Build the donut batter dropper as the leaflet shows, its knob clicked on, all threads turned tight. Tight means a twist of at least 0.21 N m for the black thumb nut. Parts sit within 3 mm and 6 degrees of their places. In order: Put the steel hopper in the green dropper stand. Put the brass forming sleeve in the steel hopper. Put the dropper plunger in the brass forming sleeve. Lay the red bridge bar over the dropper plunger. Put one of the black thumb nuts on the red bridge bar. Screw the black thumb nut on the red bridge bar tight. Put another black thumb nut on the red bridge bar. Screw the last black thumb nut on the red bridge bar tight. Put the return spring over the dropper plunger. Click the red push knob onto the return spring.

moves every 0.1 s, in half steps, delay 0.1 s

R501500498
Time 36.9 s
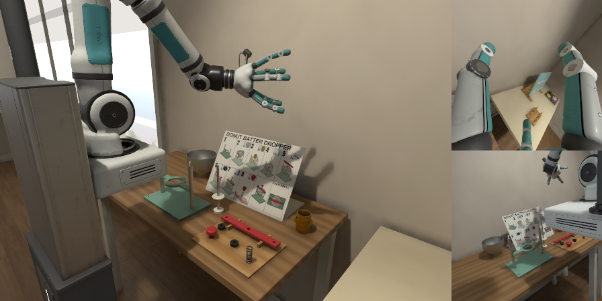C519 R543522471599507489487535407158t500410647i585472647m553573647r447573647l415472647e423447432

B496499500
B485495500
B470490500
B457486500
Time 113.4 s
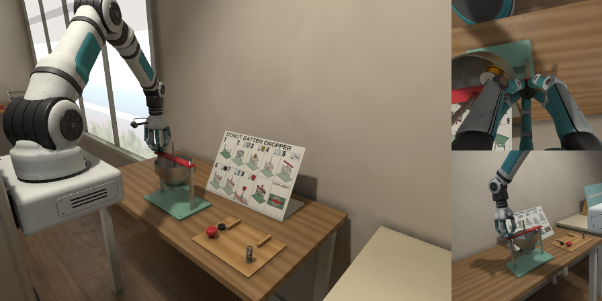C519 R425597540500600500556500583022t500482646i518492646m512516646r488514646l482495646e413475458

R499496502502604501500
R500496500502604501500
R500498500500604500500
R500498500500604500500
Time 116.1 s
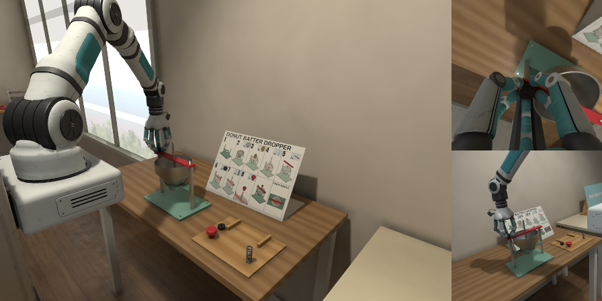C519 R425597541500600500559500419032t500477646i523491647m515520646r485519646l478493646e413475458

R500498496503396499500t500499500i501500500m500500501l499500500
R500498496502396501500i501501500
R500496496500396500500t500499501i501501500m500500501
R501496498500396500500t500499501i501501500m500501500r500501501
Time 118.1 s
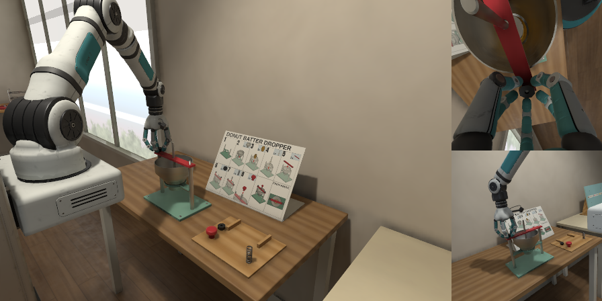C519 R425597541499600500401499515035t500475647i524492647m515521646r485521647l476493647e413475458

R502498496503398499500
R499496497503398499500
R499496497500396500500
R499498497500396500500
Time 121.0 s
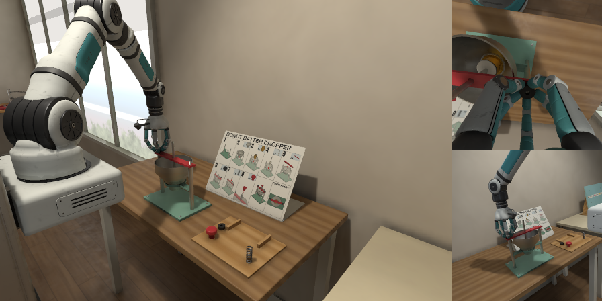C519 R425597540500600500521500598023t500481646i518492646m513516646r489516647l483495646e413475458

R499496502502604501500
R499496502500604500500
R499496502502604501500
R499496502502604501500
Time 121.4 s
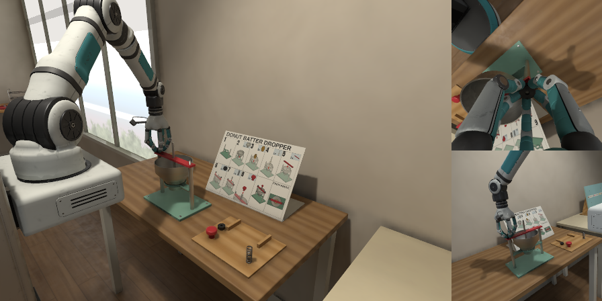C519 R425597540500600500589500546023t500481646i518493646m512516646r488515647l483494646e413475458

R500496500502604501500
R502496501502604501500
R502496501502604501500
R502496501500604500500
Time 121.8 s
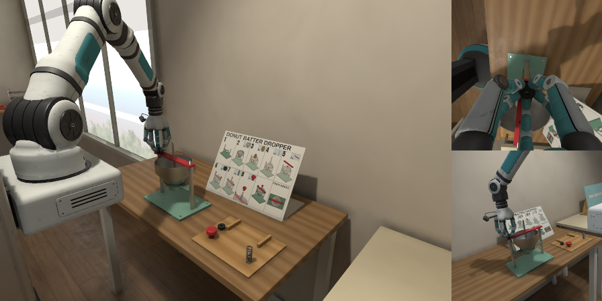C519 R425597540500600500595500470023t500481646i518493646m512516646r488515647l483494646e413475458

R502496501500604500500i476513483m485480485r518479483
R502496501502604501500
R503496499502604501500
R503496499502604501500
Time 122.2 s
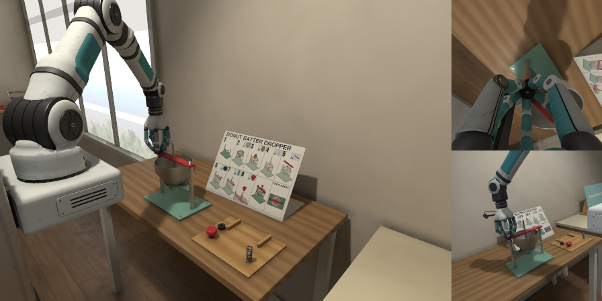C519 R425597541499600500555500416023t500481646i518493646m512516646r488516647l483494646e413475458

R503496499500596500500
R501496498501560498500
hold
hold
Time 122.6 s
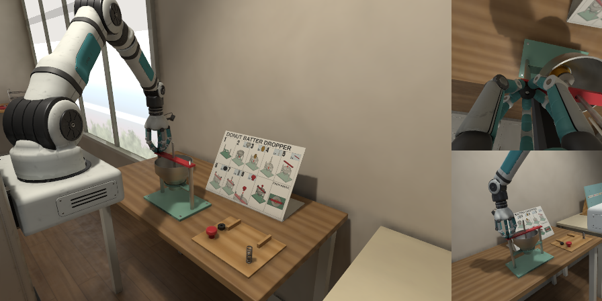C519 R425597541500600500502500400023t500482646i518493646m512516646r488516647l483495646e413475458

R501496498500500500500
hold
hold
Rt500514493i481509488m489484490r514483488l520503488
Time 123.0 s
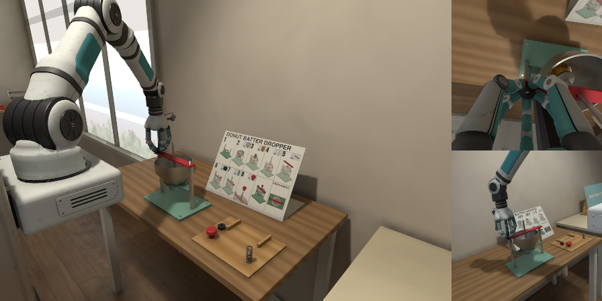C519 R425597541500600500502500400025t500481646i519493647m513517646r488517647l482494647e413475459

Rt500505498i493504497m496494497r505494497l507501497
Rt500499500i501500500m500501500r499500500l499500500
hold
Rt500500499m500500499r500500499
R502498496502494501500t500499499i500500499m500500499r500500499l500499499
R502498496502458501500t500497499i503499499m502502499r499501499l498499499
R502496496500420500500t500496500i504499500m503503500r498502500l497498500
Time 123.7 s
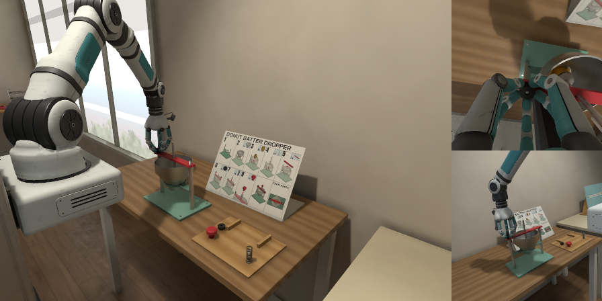C519 R425597541499600500523501403030t500478645i521492646m514519646r486519647l480493646e413475458

R499496497501402498500t500498500i503499500r499502499l497499499
R499498497501398498500m501501500r499501500l499500500
R500498496500398500500m499499500
R500498496500398500500t500499500r500501500l498500500
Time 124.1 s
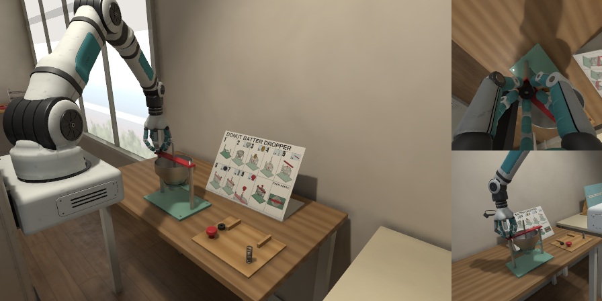C519 R425597541500600500579500438034t500476646i523491646m515520646r485520647l478493646e413475458

R499498497500398500500t500499501i501501501m499500501
R499496497500398500500
R501496498500398500500
R501498498502398501500l500499501
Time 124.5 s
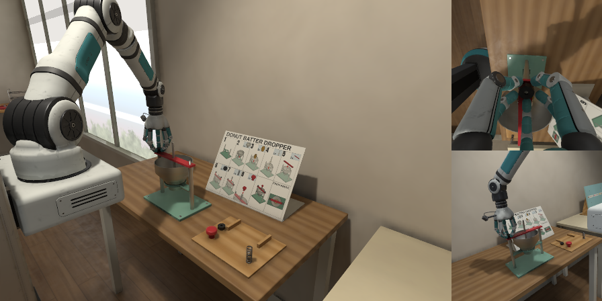C519 R425597541500600500598500520035t500475647i524492647m515521647r485521647l476493646e413475458

R500498496502400501500
R500498496500400500500t500499500
R501496498501398498500
R501498498501398498500
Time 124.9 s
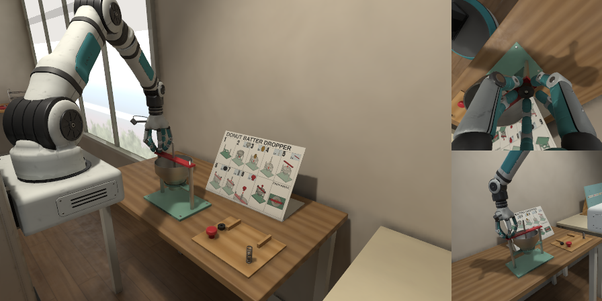C519 R425597541500600501556500583035t500474647i524492647m515521647r485521647l476492647e413475458

R500498496500398500500
R500498496500398500500
R499496497500398500500
R499496497500398500500
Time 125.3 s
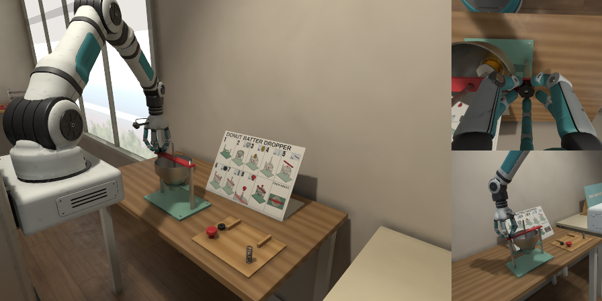C519 R425597541500600500492500600035t500474647i524492647m515521647r485521647l476492647e413475458

R501498498500398500500
R501498498503406499500
R499498497502442501500
R500498496500478500500
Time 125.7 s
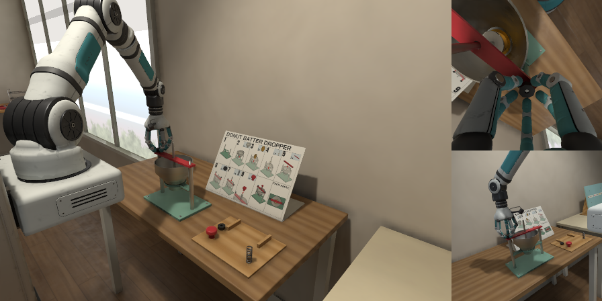C519 R425597541499600500434499575035t500474647i524492647m515521647r485521647l476492647e413475458

hold
hold
R499496497500502500500t500502500i498501500m499498500r501499500l502501500
Rt500505500i495502500m497495500r503496500l505502500
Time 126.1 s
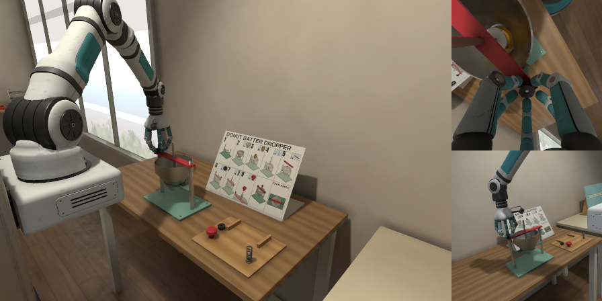C519 R425597541500600500434500575033t500475647i523493647m514520647r485520647l477492647e413475458

Rt500505500i494502500l506502500
R501498498500508500500t500505500i494502500m497495500r503496500l506502500
R501498498500544500500t500500499i499500499m497495500r503496500l506502500
R501498498500582500500m499499500r503496500l501500499
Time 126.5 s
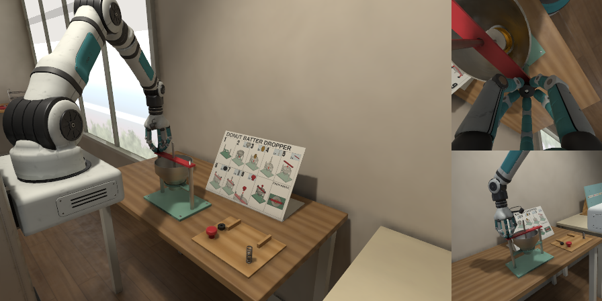C519 R425597541500600500452500588026t500478647i521492648m513516648r488517647l481494648e413475458

R499500497500600500500t500506498i490503496m495494496r503495497l509502496
R500500496500604500500t500518491i474509485m484481485r512482486l524507484
R500498496500606500500t500528483i462513472m477471472r520472473l537512471
R499498497500606500500t500530479i459514465m475467465r523468467l542512464
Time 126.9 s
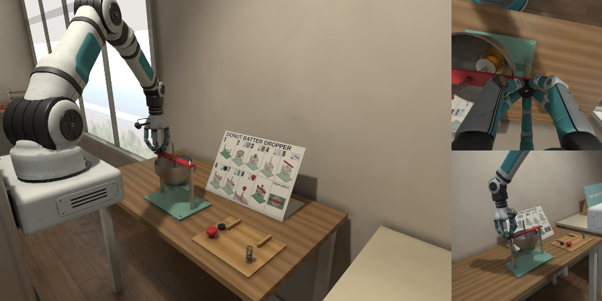C519 R425597541500600500519500598021t500480646i519494647m512514647r489515646l482496647e413475458

R499498497500604500500m475468466r523469468l542510465
R499496497502604501500i460512467l542508465
R499496497502604501500
R498496499500604500500t500529480m474469466
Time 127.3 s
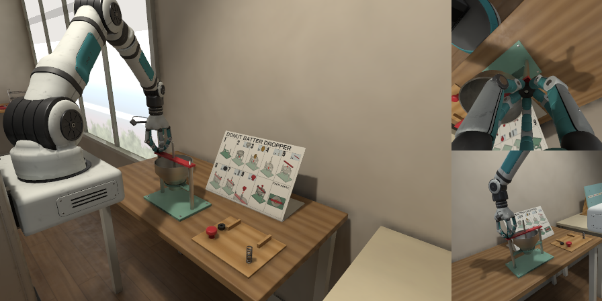C519 R425597541500600500583500556021t500481646i519495647m512513646r490515646l482496647e413475458

R498496499500604500500
R498496499500606500500
R498496499500606500500l542507465
R498496499502604501500
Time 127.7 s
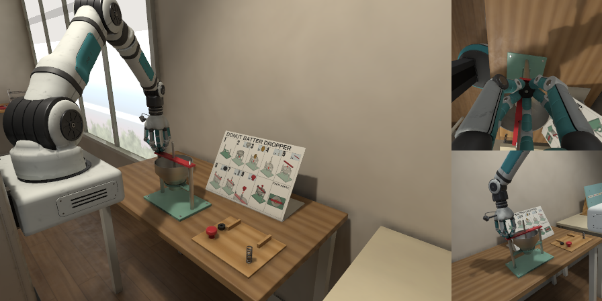C519 R425597540500600500596500471021t500481646i518494647m512514646r490515646l482497647e413475458

R498496499502604501500
R500496500500606500500m473469466l542505465
R499496502500592500500
R499496502500554500500i461515466m469472466r518467469l542500466
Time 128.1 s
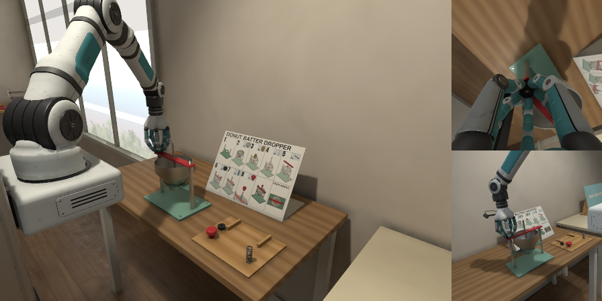C519 R425597540500600500559500419021t500481646i518491647m516511646r494517645l483500646e413475458

Ri461517466m467474466r516466470l542496466
Ri461519466m465475466r514465470l542494466
hold
R502496501502506501500i462519466m465475466r514465470l543493466
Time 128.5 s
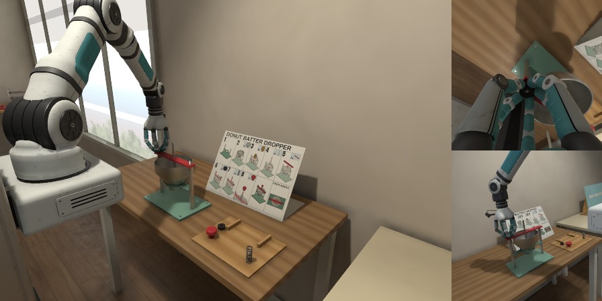C519 R425597540500600500552500415021t500481646i518491647m516511646r494517645l483500646e413475458

R502496501502522501500
R501496503500532500500t501529480i462520466m464475466r514465470l543491465
R501496503500522500500
Rt501529480i462521466m464476465r513464470l544490465
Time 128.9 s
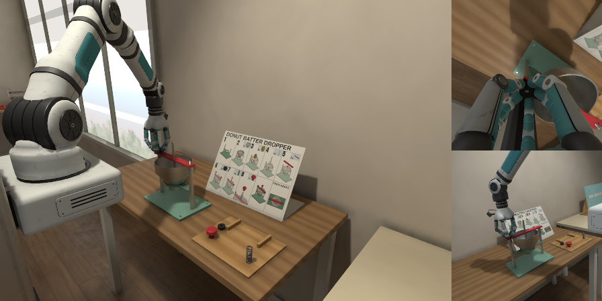C519 R425597540500600500539500408021t500481646i518491647m516511646r494516645l483500646e413475458

Rt501529480m463476465l544489465
Rt501529480l544488464
R502496501500504500500t501520488i472513480m472482478r512475481l536496475
Rt500505498i493504497m493495497r503493497l509499497
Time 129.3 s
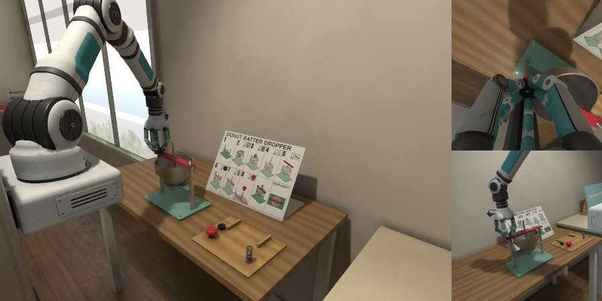C519 R425597540500600500539500408021t500481646i518492647m515512646r493516645l482499646e413475458

Rt500499500i500500501m501500500r500501500l500501500
Ri501500500
Rt500499499m500500499l500499499
Ri501500499m500500499r500499499
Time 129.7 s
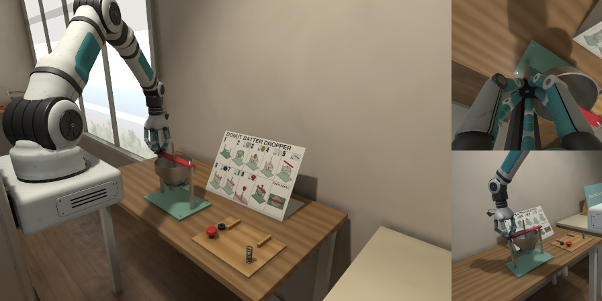C519 R425597541500600500538500407027t500479646i520491647m517513647r492519646l479501647e413475458

Rt500497500i503499499m501502499r498501499l498497499
Rt500493500i506499499m502507499r494503499l493493499
Rt500493501i505500500m501508500r492503500
Rt500497501i504501500m499506501l495492500
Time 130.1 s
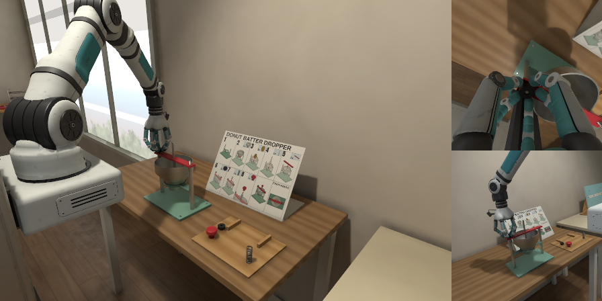C519 R425597541500600500537500407036t500473646i524490646m518518646r487521645l475495646e413475458

Rr497501501l499496501
Rt500501500r499500501l501498501
R499490497
R499464497
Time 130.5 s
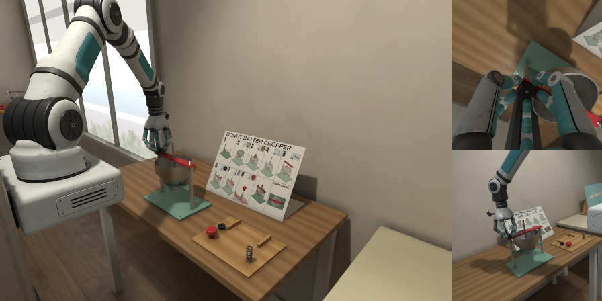C519 R425597541500600500538500407039t500473647i526491647m517521647r484522647l474491647e413475458

R503436493500498500500
R516416481500492500500
R533414465500482500500
R555432442500464500500
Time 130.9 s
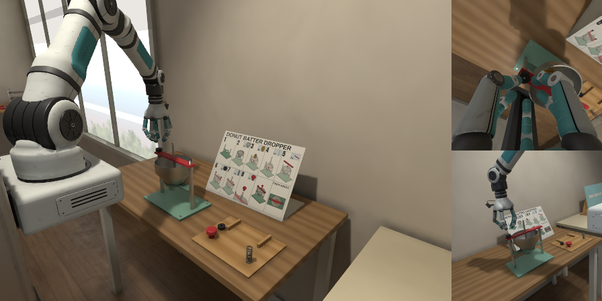C519 R430579536500600501547501412038t500473647i526491647m517521647r484522647l474492647e413467449

R569456426500448500500
R573476422500436500500
R569490425500428500500
R567500426498426499500
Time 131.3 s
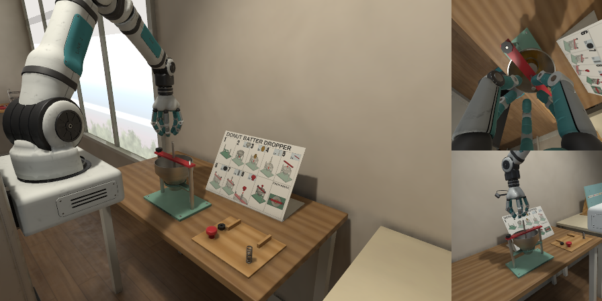C519 R446575519499600501583501445038t500473647i526491647m517521647r484522647l474492647e417459437

R567504426499426497500
R567508426501428498500
R567512426500428500500
R568516428498428499500
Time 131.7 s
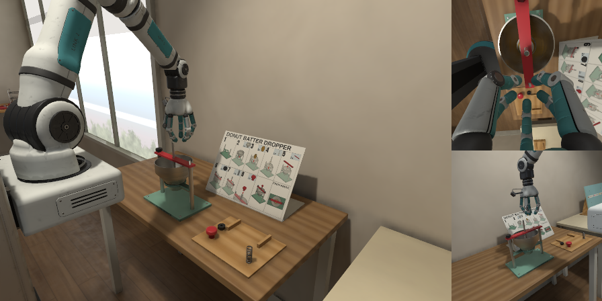C519 R459577506499600501599501490038t500473647i526491647m517521647r484522647l474492647e421456430

R567520430499428497500
R564526431501428498500
R562532430498428499500
R562538432498428499500
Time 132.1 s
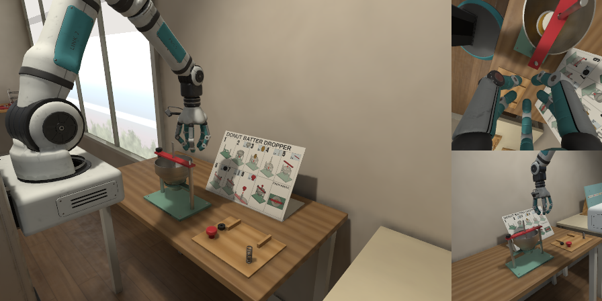C519 R475584489499600500587500549038t500473647i526491647m517521647r484522647l474492647e426456426

R559546437501428498500
R554554439501428498500
R549564444498426499500
R546570451498422499500
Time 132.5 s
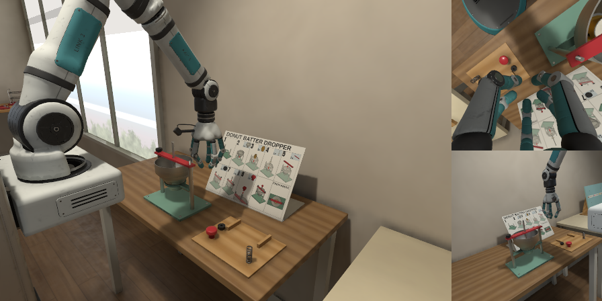C519 R486597477499600500549500587038t500473647i526491647m517521647r484522647l474492647e435460427

R538578458501420498500
R531588464501420498500
R525596470501424498500
R519598478501436498500
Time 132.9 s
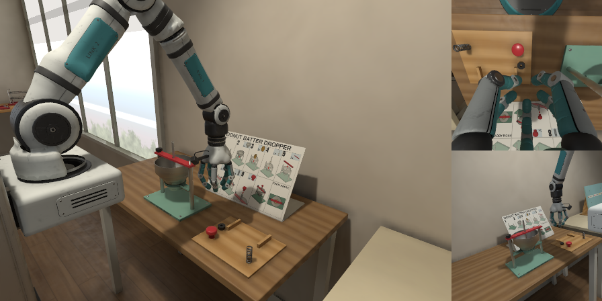C519 R493614470499600500499500600038t500473647i526491647m517521647r484522647l474492647e448469432

R512592484501452498500
R505574489499472497500
R503554495501486498500
R499534497500494500500
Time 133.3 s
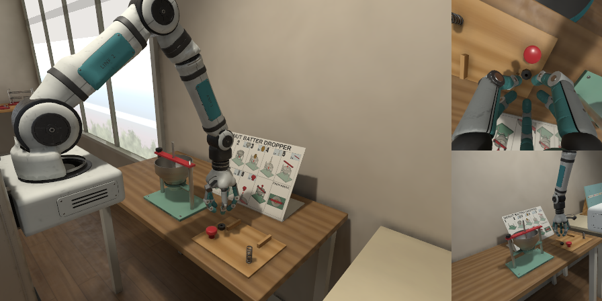C519 R494632468500600500474500597038t500473647i526491647m517521647r484522647l474492647e457479438

R499518497500498500500
hold
hold
hold
Rt500499500i505499500m500502500r499501500l495498500
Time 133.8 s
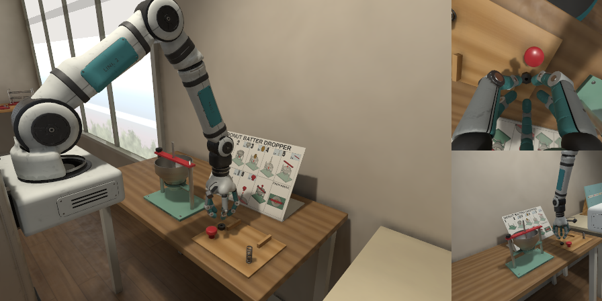C519 R494634468500600500473500596038t500473647i526491647m517521647r484522647l474492647e458481438

Ri510497501l490497500
Ri517495504l483494504
Ri517494504l483495504
Ri518494502l482494502
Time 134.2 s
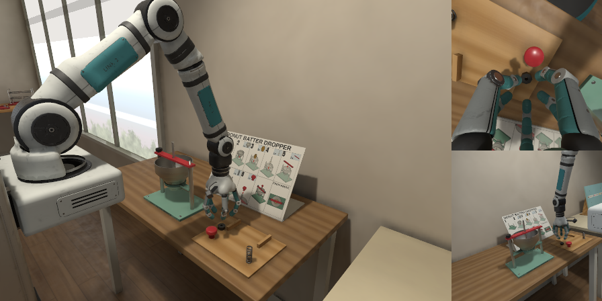C519 R494634468500600500473500596041t500472647i543486650m517523647r483523647l457486650e458481438

Ri518494501l482494501
Ri518494500l482494500
Ri518494499l482494499
Ri518494497l482494497
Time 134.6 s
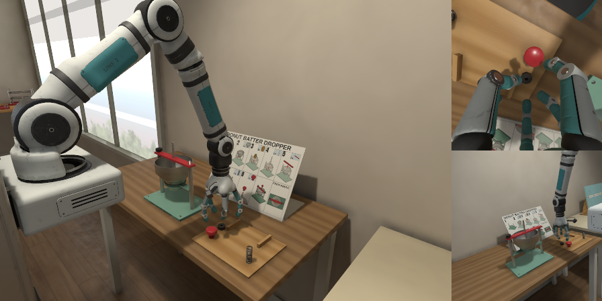C519 R494634468500600500473500596041t500472647i562480651m517523647r483523647l438480651e458481438

Ri518494496l482494496
Ri518494495l482494495
Ri518494494l482494494
Ri517495493l483495493
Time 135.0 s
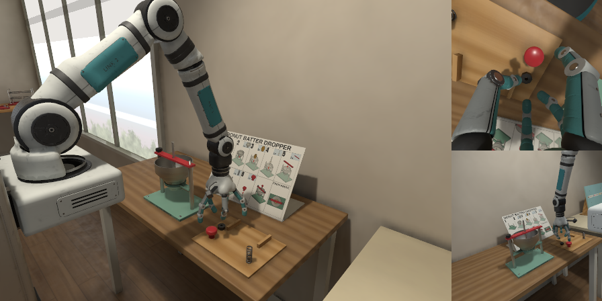C519 R494634468500600500473500596041t500472647i587472645m517523647r483523647l413472645e458481438

Ri517495491l483495491
R498500499i516495490l484495490
Ri513496492l487496492
hold
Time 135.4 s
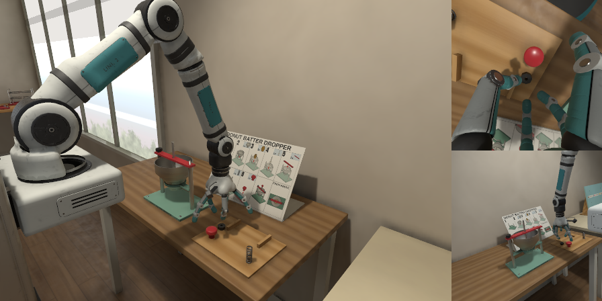C519 R494634468500600500473500596041t500472646i604467635m517523647r483523647l396466635e458481439

hold
R501520498
R502540501
R500548500
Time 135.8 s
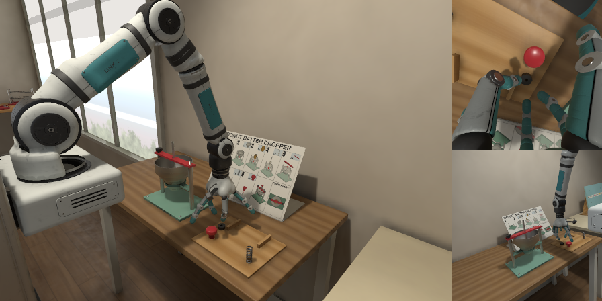C519 R495640469500600500473500596041t500472646i607465633m517523647r483523647l393465633e460485440

R500544500
R499538497
R499528497
R501514498
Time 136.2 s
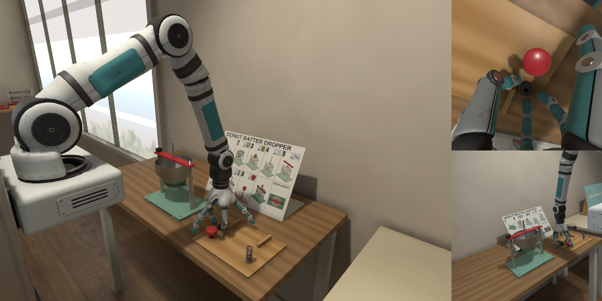C519 R495648469500600500473500596041t500472646i607465633m517523647r483523647l393465633e463491443

hold
hold
hold
Rt500507502m497496501r503496501
hold
